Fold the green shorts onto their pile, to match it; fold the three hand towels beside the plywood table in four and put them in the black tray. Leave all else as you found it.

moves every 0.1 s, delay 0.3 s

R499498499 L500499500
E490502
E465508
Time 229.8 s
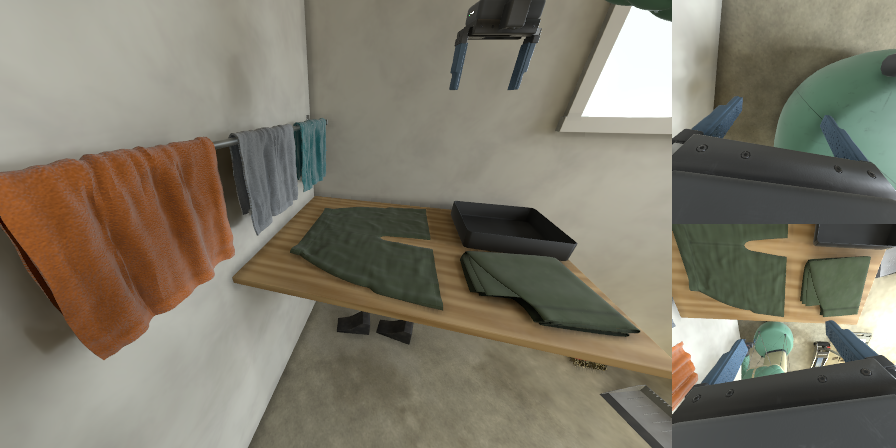C528 R576498386500600500600500501110e657499308 L442758257501599515598502480110e410655137 E500528

E432515
E400522
E380526
R499499498 E378527
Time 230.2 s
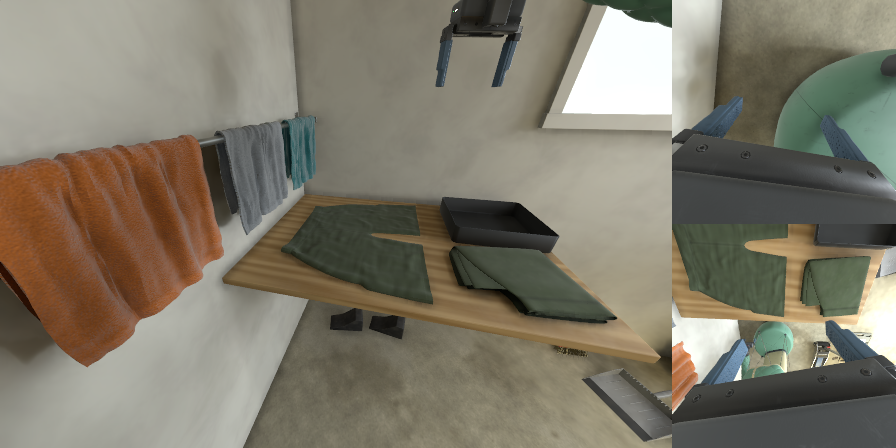C529 R565497391500600500600500509110e650499320 L440757253500599515599502487110e417655131 E496529

E395523
E427516
hold
hold
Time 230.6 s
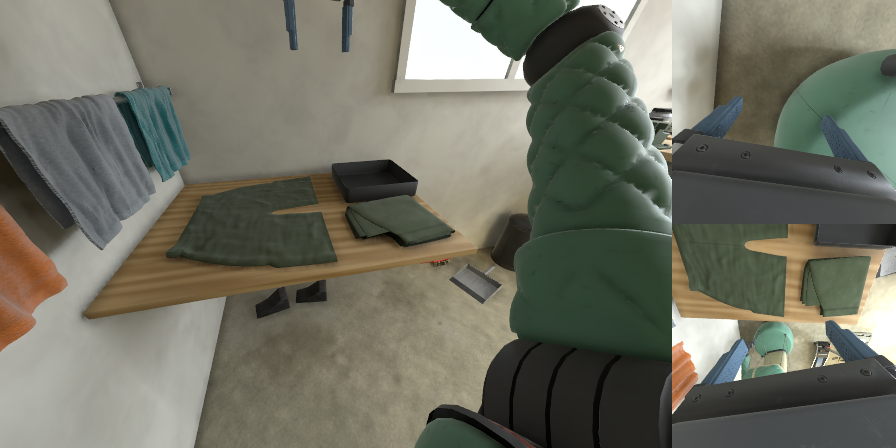C535 R482495401500600500584500554110e591497378 L437755221493599513594502535110e473653102 E468535

hold
hold
hold
hold
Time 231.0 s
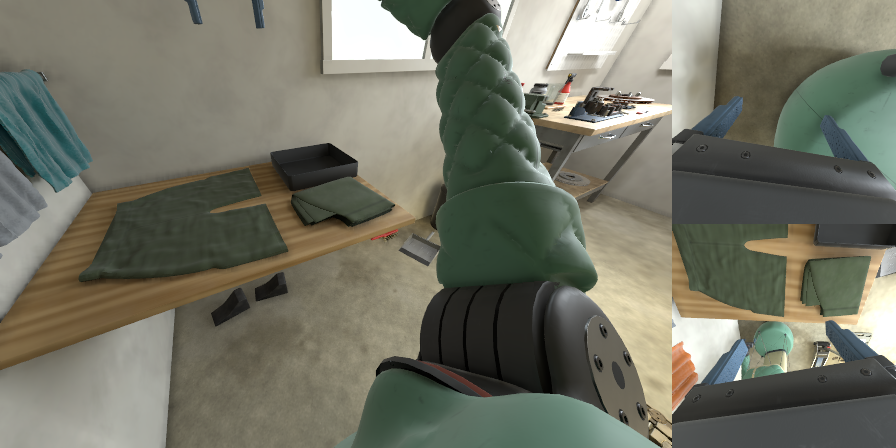C537 R450494394500600500572500569110e562496392 L439754208491599511585502552110e497652099 E457537

hold
E507499
E526497
E554493
E585489
E614486
E639483
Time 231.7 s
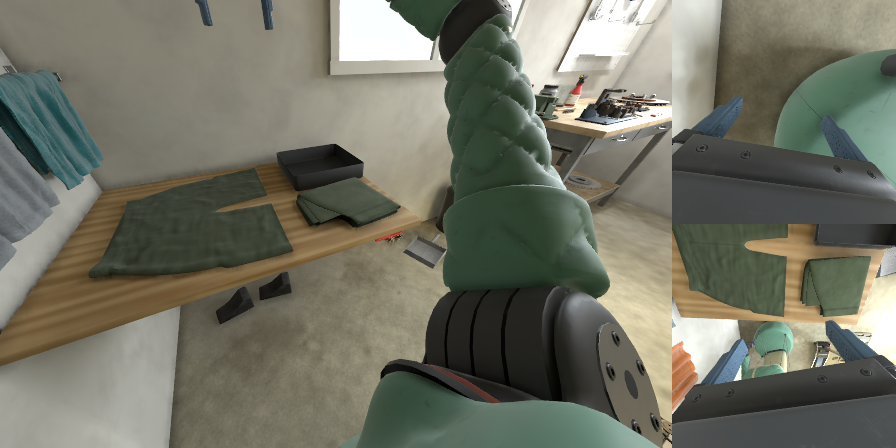C537 R459494396500600500576500565110e570496388 L438754212491599512588502548110e490652099 E460537

E656481
E664480
E663480
E655481
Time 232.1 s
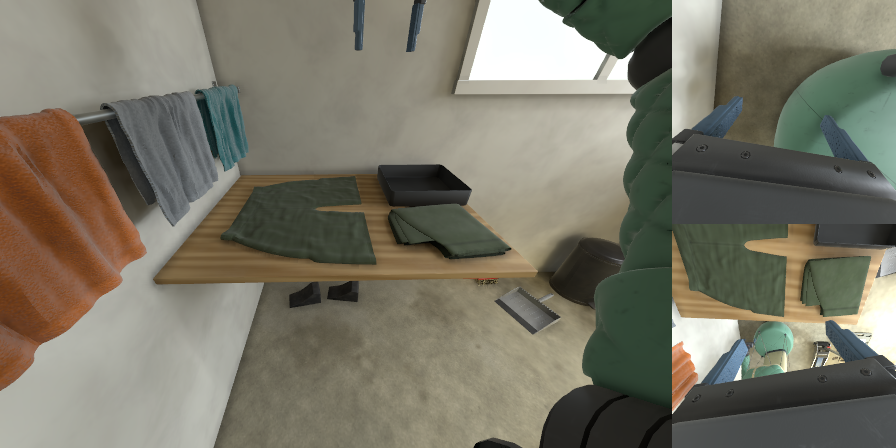C533 R556496394500600500599500514110e645498327 L439756249499599515600502493110e422653127 E493533

E637483
E614485
E585489
E552493
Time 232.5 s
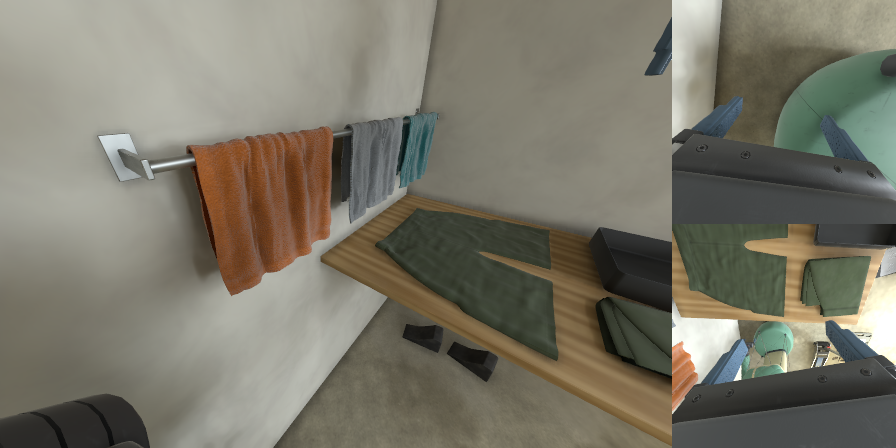C529 R640498335500600500590500456110e676499230 L462757282507599513578502438110e379655190 E527529

hold
hold
hold
hold
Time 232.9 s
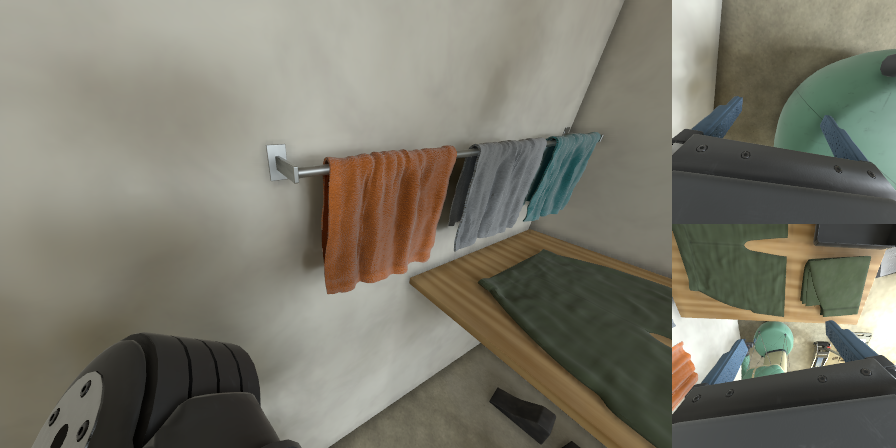C526 R669499279500600500568500426110e665500168 L484758294511599509551502414110e373656237 E548526

hold
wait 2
B504496496
B512487489
B520477482
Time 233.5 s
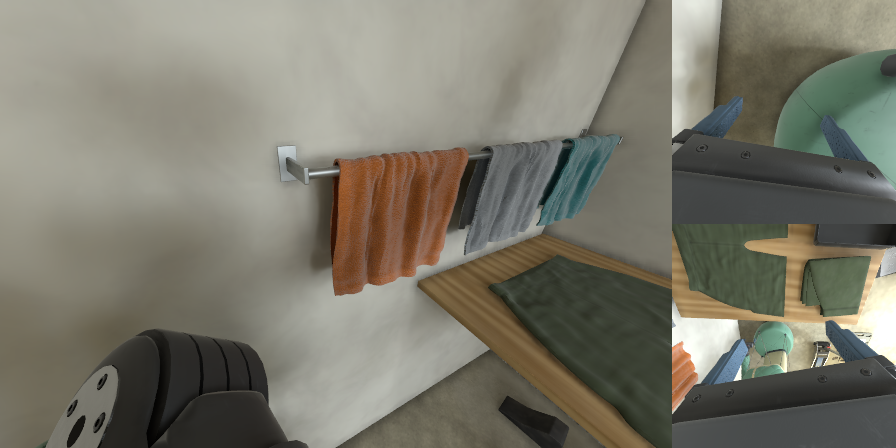C526 R670499278500600500567500426110e664500166 L484758294512599509550502413110e373656239 E549526

B528468475
B535461468
B539456464
B541452462
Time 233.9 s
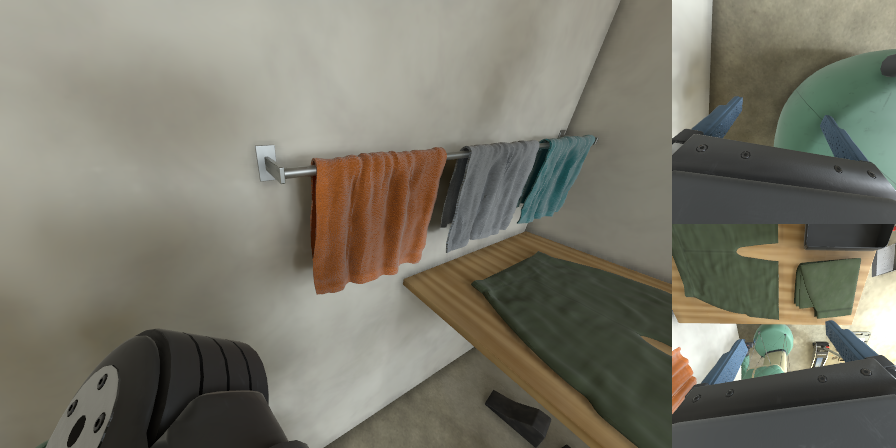C526 R670498278500600500567500426110e664500168 L486759293512599509550502413110e372656238 E549526

B541452462
B539455463
L499500500 B536458466
B531465472
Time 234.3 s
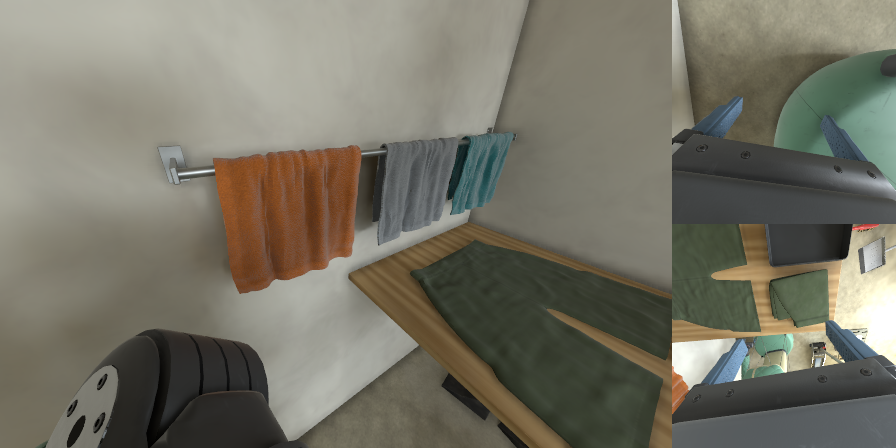C526 R670499278500600500567500426110e664500166 L484758294511599509550502413110e373656239 E549526

B525472478
B516483485
B507492493
hold
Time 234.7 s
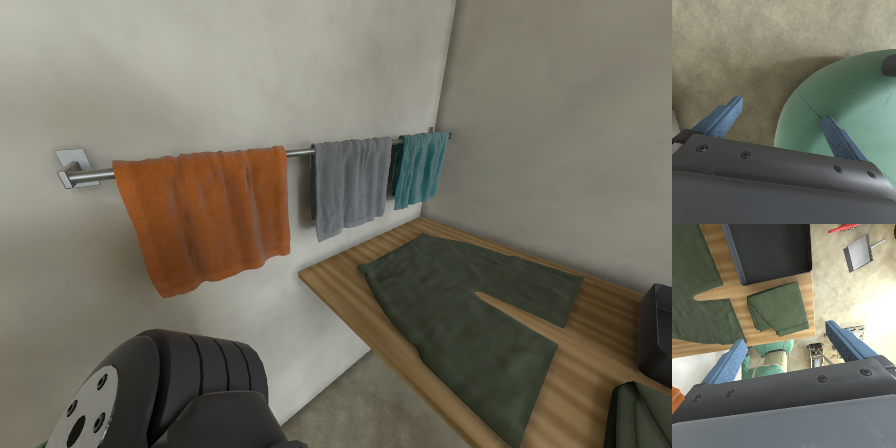C526 R669499278499600500567500426110e663500167 L483759294511599509550502413110e372656239 E549526

hold
hold
hold
hold
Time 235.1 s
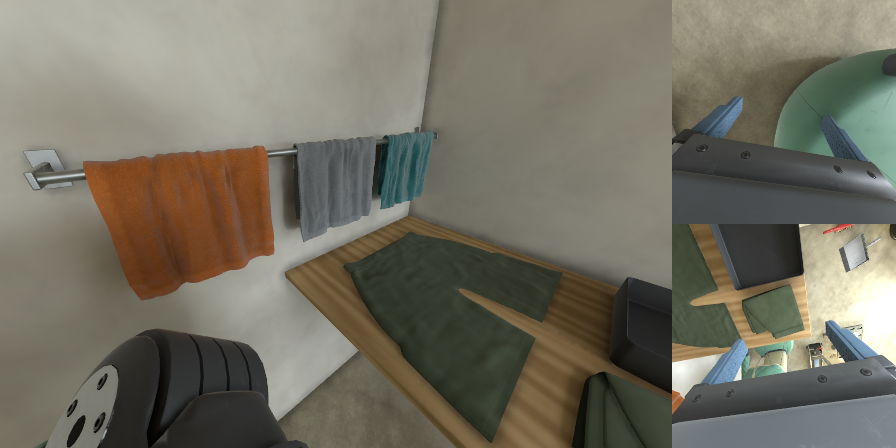C526 R669498278500600500567500426110e664500166 L484759294512599509550502413110e373656239 E549526

hold
hold
R498498500
R499497500 L500498500
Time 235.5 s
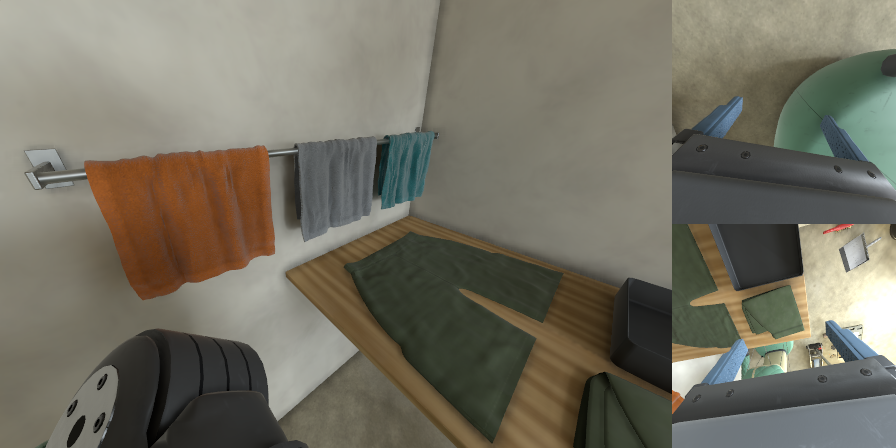C526 R670499278500600500567500426110e664500166 L484759294511599509550502413110e373656239 E549526

R499494500e501496501 L500495500e501496500
R498490500e501492501 L500491500e501492500
R498487500e501489501 L499488500e501488501
R498485500e501486501 L499485500e501487501
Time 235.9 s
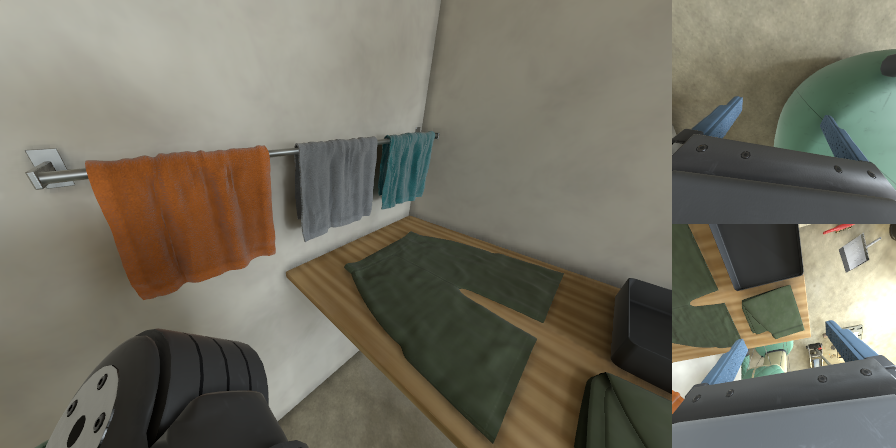C526 R670498278500600500567500426110e664500166 L484758294512599509550502413110e373656239 E549526

R498481500e500482501 L500481500e501483500
R498477500e500480502 L500479500e501481500
R498475500e501479503 L500477500e500480500
R498473500e500478503 L499474500e499478500
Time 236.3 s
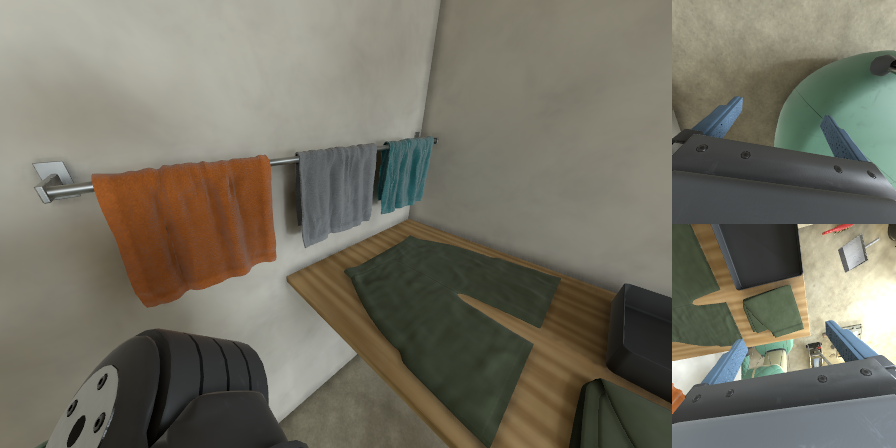C526 R670499278500600500567500426110e664500166 L484758294512599509550502413110e373656239 E549526

R498474500e500478503 L499475500e499478500
R498475500e500479502 L499477500e500479501
R498477500e501480502 L500478500e501480501
R498479501e501480501 L500479500e501480500
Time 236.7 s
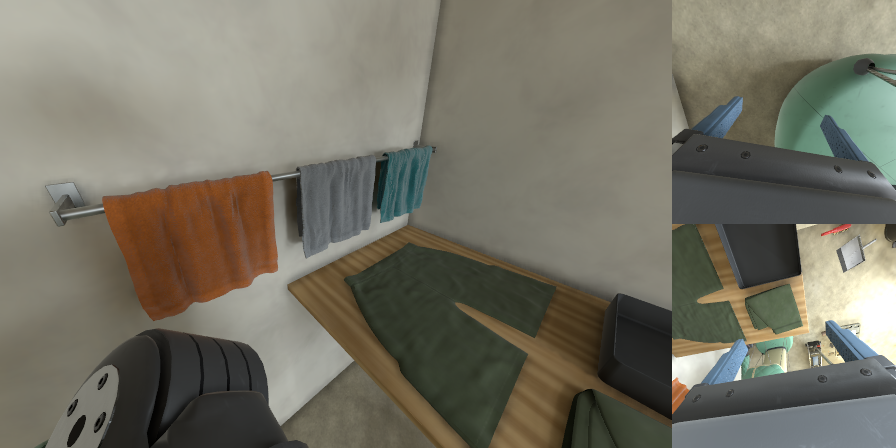C526 R670497277500600500567500426110e664501167 L484757294512599509550502413110e373657239 E549526

R499478501e501479501 L500479500e501479500
R498477500e501479501 L499479500e501479501
R498477500e501479501 L499478500e501479501
R498476500e500478501 L499477500e501479500
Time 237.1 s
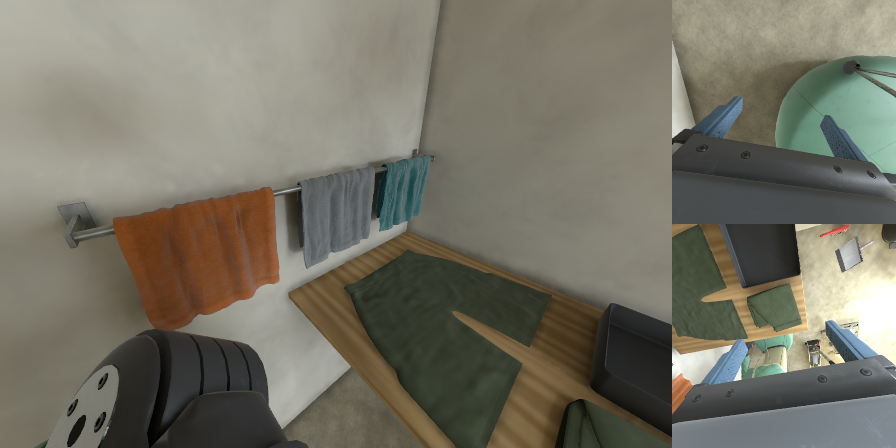C526 R670497278500600500567500426110e664501167 L484757294512599509550502413110e373657239 E549526

R498476500e500479502 L500477500e500480500
R498477500e501480502 L500478500e500481500
R498478500e501480502 L499479500e501480501
R498478500e501480501 L499479500e501479501
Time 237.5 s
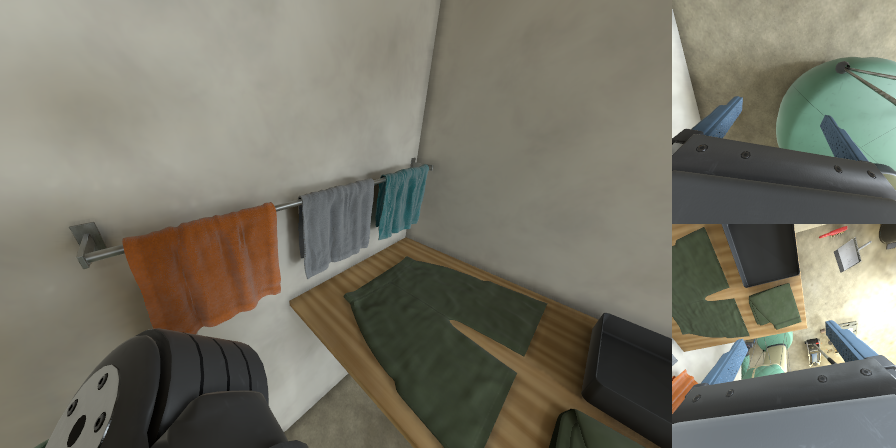C526 R670497278500600500567500426110e664500167 L484757294512599509550502413110e373656239 E549526

R498476500e501479501 L499477500e501479500
R498476500e500479502 L500477500e501479500
R498477500e501479501 L500479500e501480501
R498477500e501479501 L500478500e501480501
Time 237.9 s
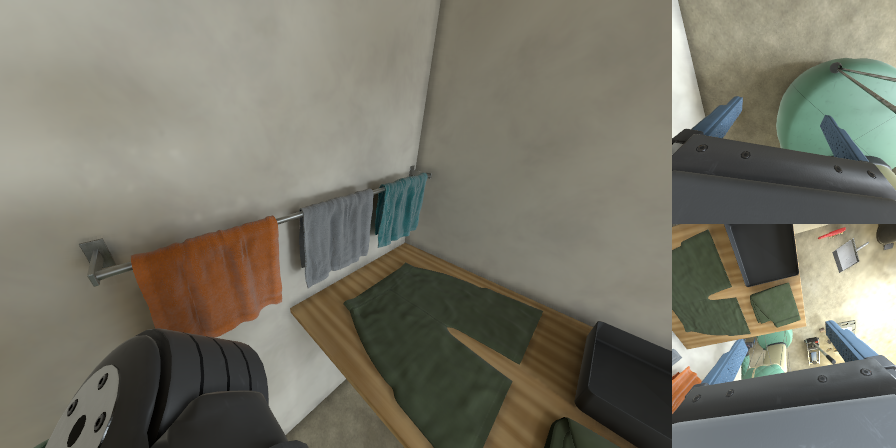C526 R670497278500600500567500426110e664500167 L484757294512599509550502413110e372655239 E549526

R498477500e501479502 L499477500e501479500
R498477500e501479501 L499478500e501479500
R498477500e500479502 L499478500e501480501
R498476500e500479502 L499478500e501480501
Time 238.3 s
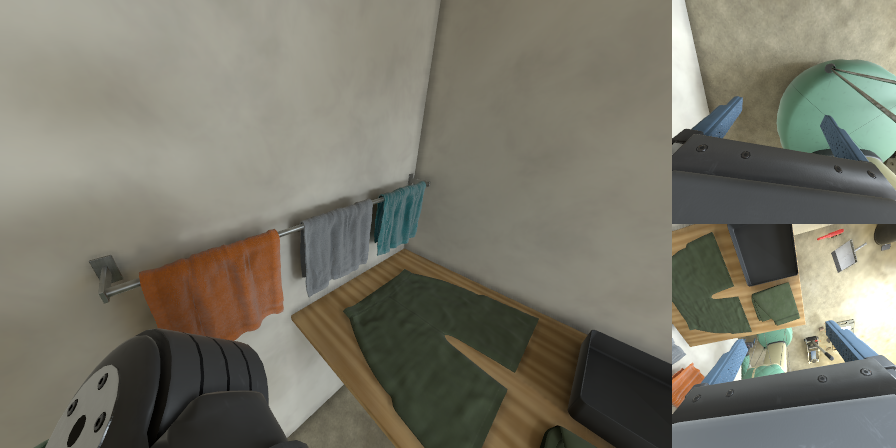C526 R670497277500600500567500426110e664500167 L484757294512599509550502413110e372656239 E549526

R497478501e501480502 L499480500e501481501
R498478501e501480502 L500479500e501481500
R498478500e501480501 L500478500e501480500
R498477500e501479501 L499478500e501480500
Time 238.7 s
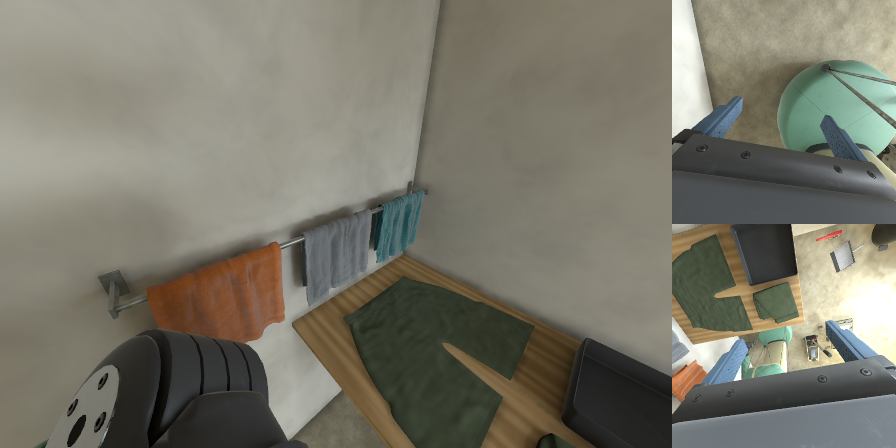C526 R670497277500600500567500426110e664501167 L484757294512599509550502413110e372657239 E549526

R498477500e501479501 L499478500e501479501
R497477500e501479501 L499478500e501479501
R497476500e500478502 L499476500e501479501
R498476500e500479502 L499477500e501480500
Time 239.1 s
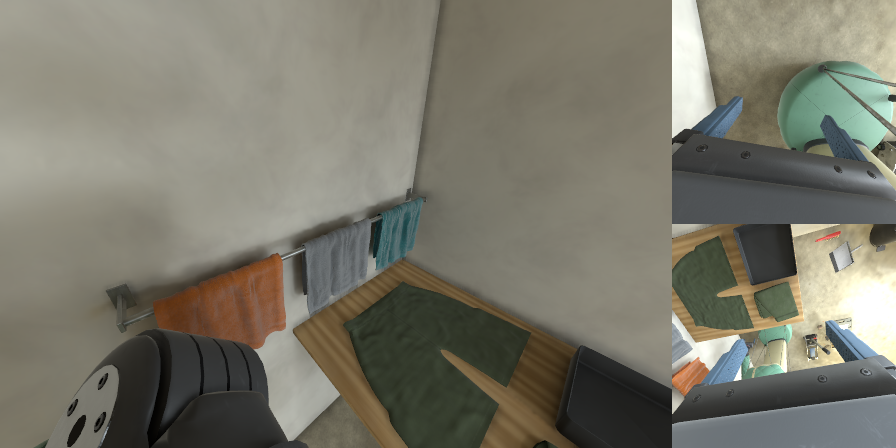C526 R670497278500600500567500426110e664501167 L484757294512599509550502413110e372657239 E549526

R498478500e501480502 L499479500e501481501
R498479500e501481501 L499480500e502481501
R498477500e501479502 L500478500e501480501
R498476500e501478502 L499477500e501480500
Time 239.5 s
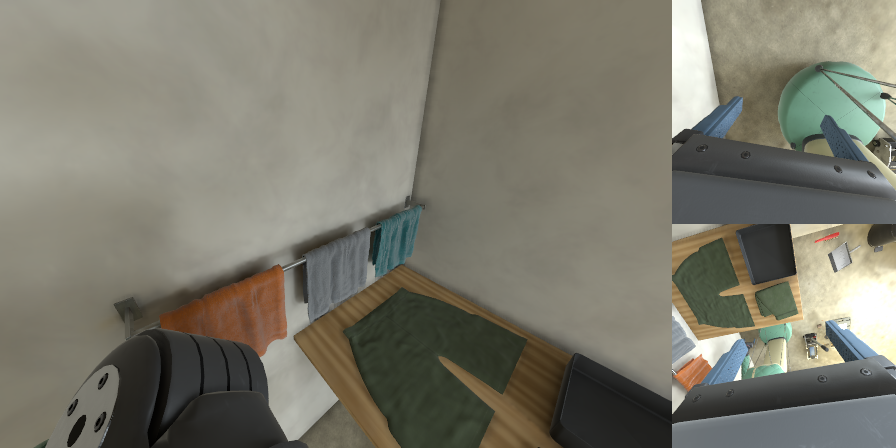C526 R670497278500600500567500426110e664500167 L484757294512599509550502413110e372655239 E549526

R497478500e501480502 L499479500e501481500
R497478500e501481502 L499480500e501481501
R498478500e501480501 L499480500e502481501
R498480500e501480501 L499481500e502481501
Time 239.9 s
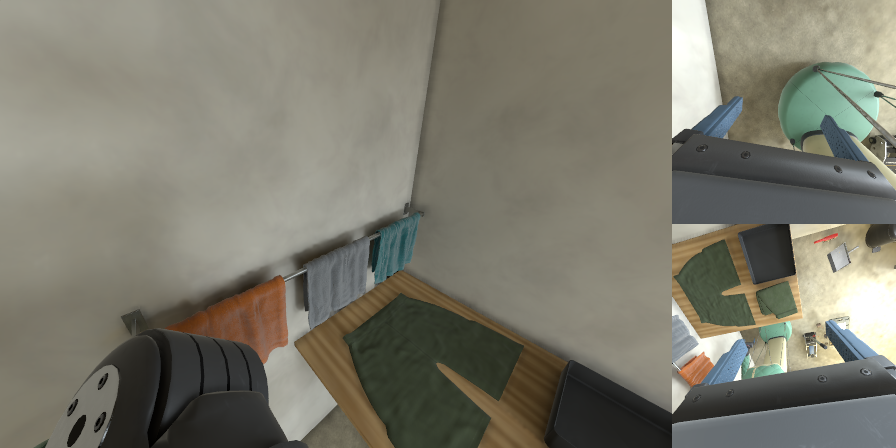C526 R670497277500600500567500426110e664501167 L484757294512599509550502413110e372657239 E549526

R498484500e501482500 L499485500e503483501
R498488500e501488501 L499489500e503489501
R498491500e501492502 L500491500e502493501
R497495501 L500495500
